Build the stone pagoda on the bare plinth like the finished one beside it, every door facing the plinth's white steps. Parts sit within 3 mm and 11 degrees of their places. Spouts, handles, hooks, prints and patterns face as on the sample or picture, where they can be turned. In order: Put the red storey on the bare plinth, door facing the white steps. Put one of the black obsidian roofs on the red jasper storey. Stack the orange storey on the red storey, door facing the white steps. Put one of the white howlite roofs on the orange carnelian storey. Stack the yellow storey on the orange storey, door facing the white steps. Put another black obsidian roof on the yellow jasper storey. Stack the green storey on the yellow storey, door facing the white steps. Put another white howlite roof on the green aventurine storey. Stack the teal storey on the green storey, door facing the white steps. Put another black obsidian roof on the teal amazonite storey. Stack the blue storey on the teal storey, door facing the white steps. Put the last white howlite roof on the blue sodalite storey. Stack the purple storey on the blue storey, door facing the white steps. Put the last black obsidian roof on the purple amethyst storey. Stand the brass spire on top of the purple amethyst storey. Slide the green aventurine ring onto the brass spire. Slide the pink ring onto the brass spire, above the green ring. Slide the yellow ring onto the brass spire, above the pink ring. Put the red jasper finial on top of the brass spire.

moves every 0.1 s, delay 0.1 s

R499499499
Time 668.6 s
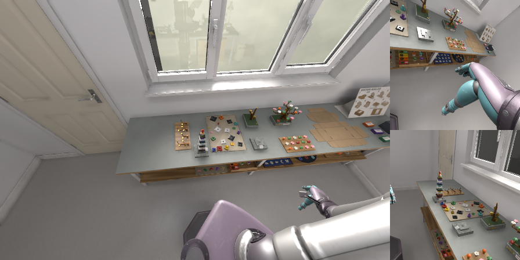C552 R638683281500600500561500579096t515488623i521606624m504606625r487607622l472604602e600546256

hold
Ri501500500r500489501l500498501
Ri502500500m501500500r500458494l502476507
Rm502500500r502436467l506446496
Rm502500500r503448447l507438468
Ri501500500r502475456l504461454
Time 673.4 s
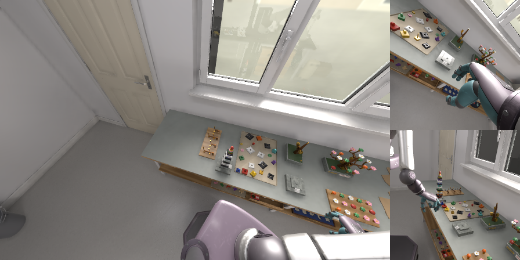C552 R667698253500600500536500593050t515514624i524580625m506579625r490540566l479539560e621569236

B545513574
B542512568
B537510560
B531508550
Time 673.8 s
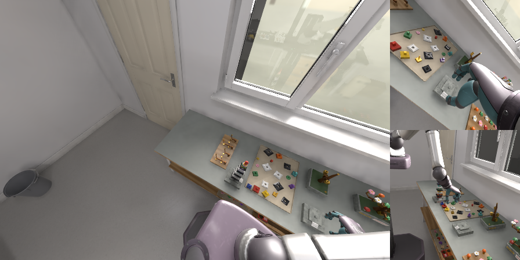C552 R667698252500600500536500593050t515514624i524580625m506579625r490540566l479539560e622569240

B524506538
B516504527
B509502515
hold
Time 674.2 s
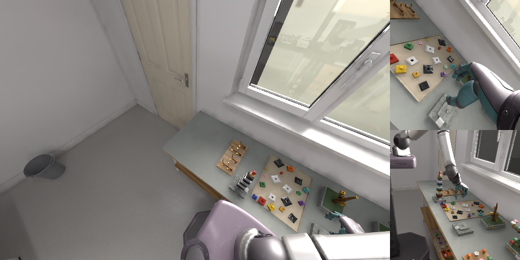C552 R667698252500600500536500593050t515514624i524580625m506579625r490540566l479539560e622569240

hold
hold
hold
hold
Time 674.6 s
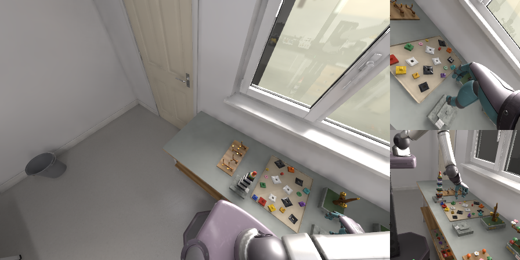C552 R668698253500600500536500593050t515514624i524580625m506579625r490540566l479539560e622569241

hold
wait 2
R499501500
R499507500e500508500
R499515500e500516500
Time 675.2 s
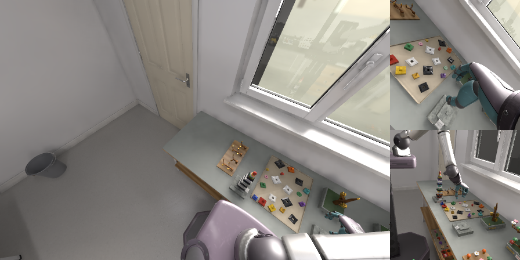C552 R668698253500600500536500593050t515514624i524580625m506579625r490540566l479539560e622569241

R499525499e501525500
R499530499e502530500
R499532499e502531500
R499529500e501529500
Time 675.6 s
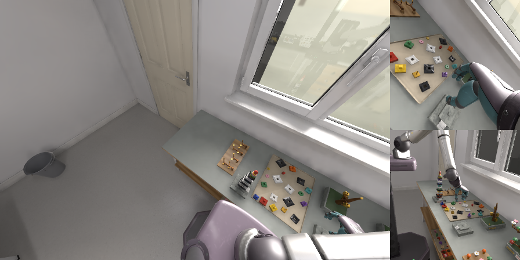C552 R668699253500600500536500593050t515514624i524580625m506579625r490540566l479539560e623571241

R498528500e500528500
R498526500e500527500
R498525500e499526500
R499525500e499526500
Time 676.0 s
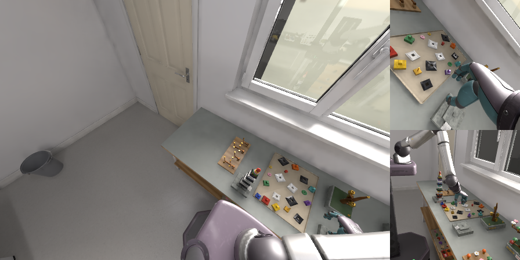C552 R668699253500600500536500593050t515514624i524580625m506579625r490540566l479539560e623571241

R499522500e498524501
R499516500e498518501
hold
hold
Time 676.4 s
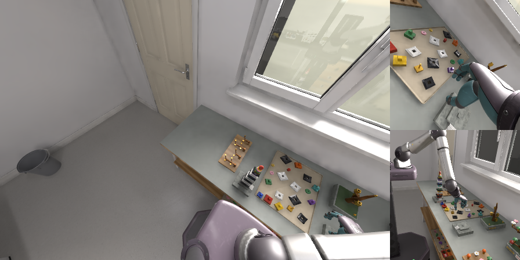C552 R667698253500600500536500593050t515514624i524580625m506579625r490540566l479539560e622569241

hold
hold
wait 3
R496495501
R490491505
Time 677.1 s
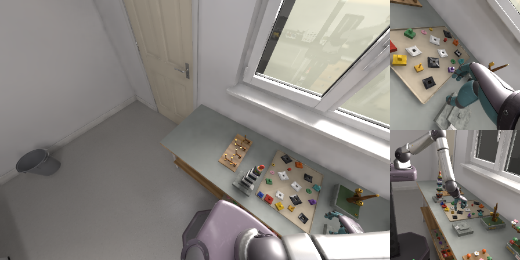C552 R667698253500600500536500593050t515514624i524580625m506579625r490540566l479539560e622569241

R476489513500501500500
R461492523500503500500
R445498534500508500500
R434505541500513500500
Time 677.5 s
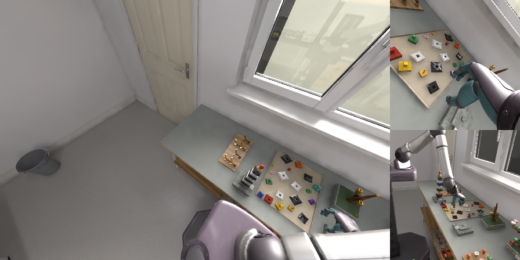C552 R658695259500600500539500592050t515514624i524580625m506579625r490540566l479539560e618563243

R427511544500517500500
R424516544500518501500
R426520542499519501500e490510556
R431523539499518500500e489520567
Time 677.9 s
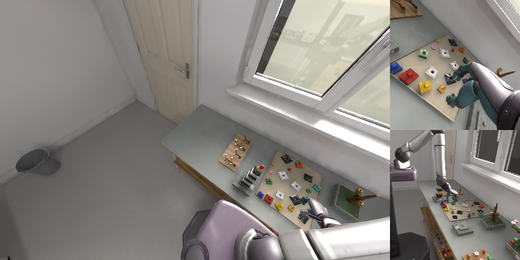C552 R635699274499600501555499583050t515514624i524580625m506579625r490540566l479539560e615561253

R440526533499515500500e489528568
R451527526499512499500e492533559
R464528518e496535546
R475528512
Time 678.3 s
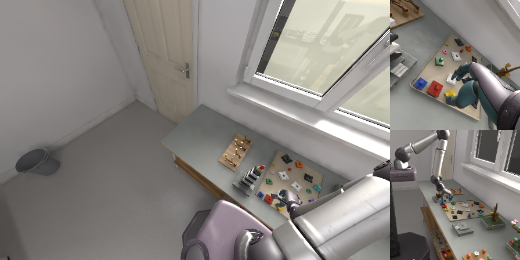C552 R619706283500600500566500575050t515514624i524580625m506579625r490540566l479539560e613567269

R486524507
R493517504
R497510501
hold
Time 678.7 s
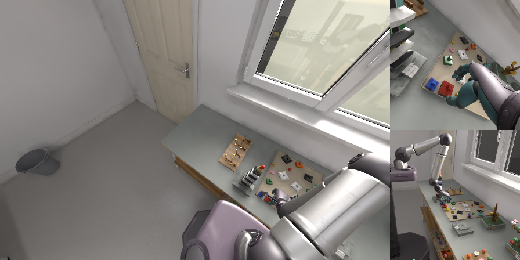C552 R614714286500600500568500574050t515514624i524580625m506579625r490540566l479539560e613578278

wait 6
R500500499
hold
hold
R500499499
R500499499
hold
hold
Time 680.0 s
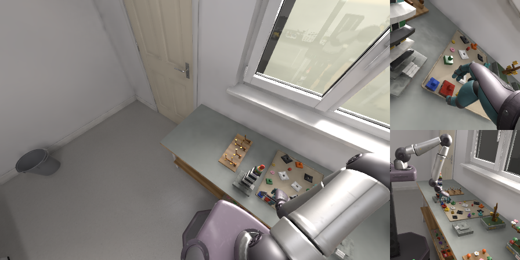C552 R614715286500600500568500574050t515514624i524580625m506579625r490540566l479539560e613578278

R500502500500499500500t500506500i500494500m500495500
R501505501500497500500t500512500i500488500m500489500
R501510501t500512500i500488500m500489500
R501513500t500504500i500496500m500496500
R500513500t501509498i500496499m500496499r500500499l500500499
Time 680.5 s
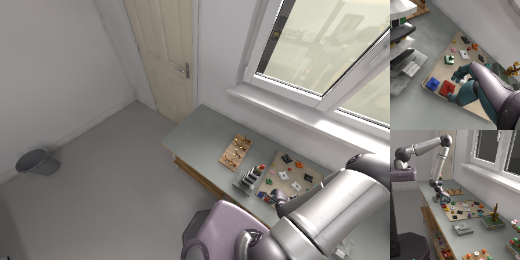C552 R614717286500600500566500575029t515525624i524568625m506569625r490540566l479539560e614581278

R500510499t500503500i500497500m500496500
R500506500
Rt500504500i500498500m500498500
Rt502519494i499491497m500491497r500501498l501500498
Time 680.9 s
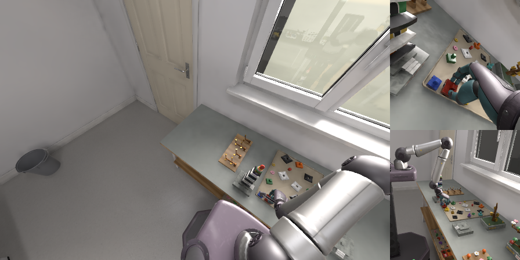C552 R614720286500600500566500575022t515529624i524566625m506566625r490540566l478539559e615584279

Rt500505499i500498500m500498500r500501500l501500500
R499500499t501512496i499494499m500494498r500500498l500500499
Rt502520491i498488496m499490495r500500497l500501498
Rt504529485i498484494m499485493
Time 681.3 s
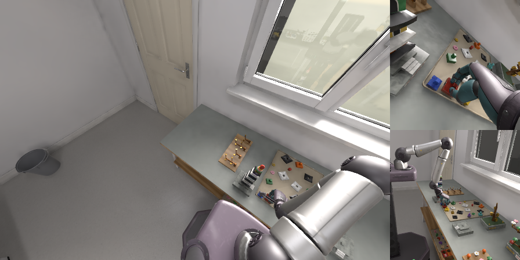C552 R614720287500600500566500575008t516538622i523561624m506561624r490541564l479539558e615584279

Rt503526487i498486494m499487494r500500497l501501498
Rt501520490i499490496m500486494r500500497l501501498
Rt499512495i499494498m500489496l501501498
Rt498507498i499497499m500491497r500501497l500500498
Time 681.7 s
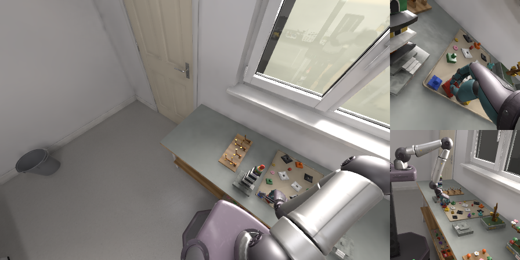C552 R614720286500600500566500575000t518543620i523557623m506560623r490541560l479541555e615584279

Rt497505498i499498500m500494498r500501497l500500498
Rt497503499i499499500m500495498l500500498
Rt496502499i500500501m501497499r500501498l500501498
R501499501t496500500i500501500
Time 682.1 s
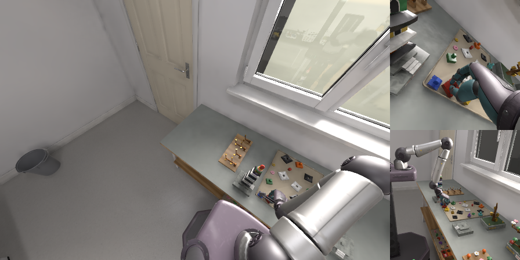C552 R614720286500600500566500575003t518541622i523557624m505560624r490541557l479541552e615584279

R503499504l500501499
R505499507t497503499m500496499r499501499
R507500510i500498500
R508500511t499506499
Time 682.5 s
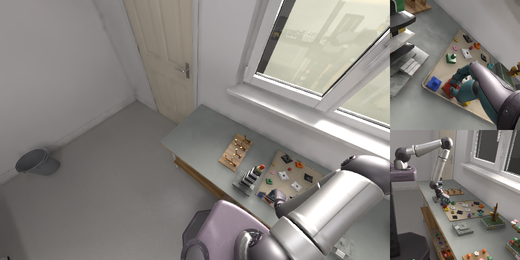C552 R615720288500600500566500575006t515538622i523558624m506560624r490542556l478542551e615583279

R508500510
R506500508
Ri500499500m500496499
Rt499504499
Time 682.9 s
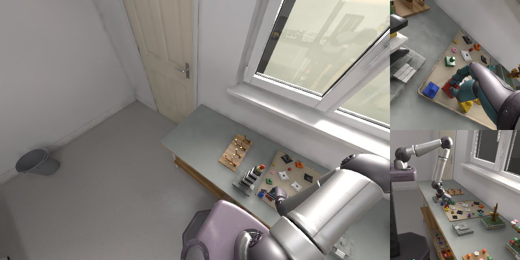C552 R618720291500600500566500575005t515538623i523556624m506559624r490543556l478542551e614582280

Rt499502499i500501500m500497499
Rt499500500i500502501m500498500r500500501l501499501
Rt499500500m500499500r500499503l501499502
Rt499499500i500502501r500499504l501499503
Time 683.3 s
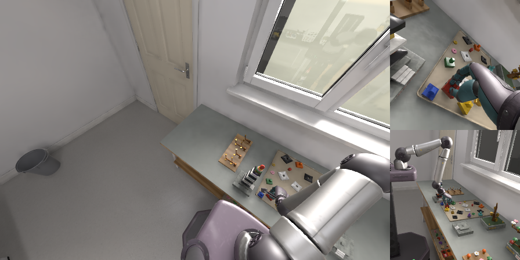C552 R618720291500600500566500575007t515536624i523558625m506559625r490542557l478541552e614582280

Rr500499504l500499503
Rm499500500r500500502
Rt500501500m499500500r500500499l500500499
Rt500499500m500501500
Rt500497500i500503500m501503500
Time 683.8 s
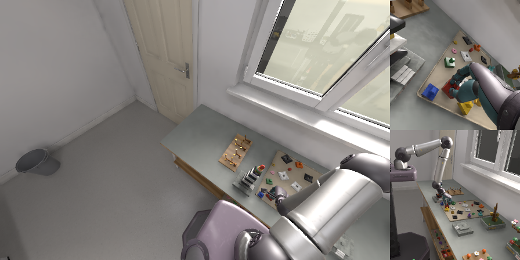C552 R618720291500600500566500575008t515536624i523558625m506560625r490542560l478540554e614582280

R500499499t500495500i500505500m501505500r500500499
Rt500481500i501517500m500516500r500500502l500500502
R500499499t501475500i500523500m500517500r500500503
Rt500483500i500516500r500500504
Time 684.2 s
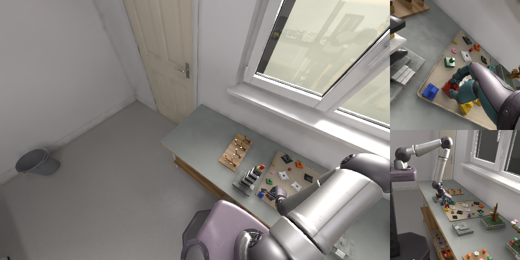C552 R618720291500600500566500575029t515525624i524569625m506570625r490541560l478541554e614582280

Rt500494500i500506500r500501503l500500502
Rr500500502
Rr500500502
Rl501500502
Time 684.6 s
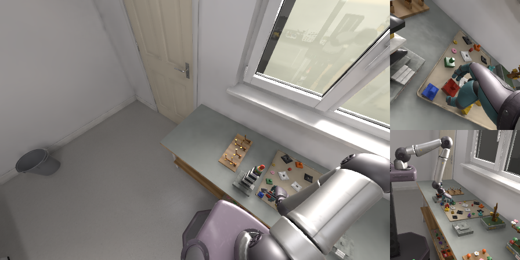C552 R618720291500600500566500575050t515514624i524579625m507579625r490541564l478540557e614582280

R499498499r500500502
R499494499r500499501
R499488499r500499501l500499501
R499485499r500499501
R498485498
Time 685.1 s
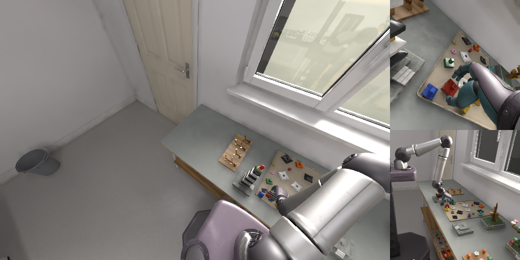C552 R618717291500600500566500575050t515514624i524579625m507579625r490540566l478540559e613579279

R498490498l501499501
hold
hold
hold
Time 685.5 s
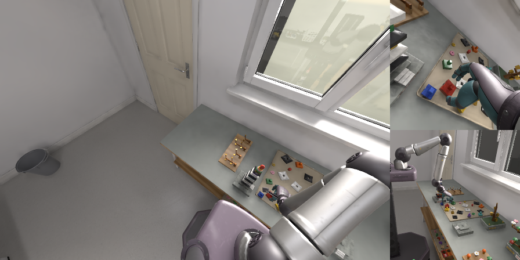C552 R617715291500600500566500575050t515514624i524579625m507579625r490540566l479539560e612577279

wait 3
R500496499
R500492499500499500500
R500491499500495500500
R501492500500488500500
R501495500500477500500
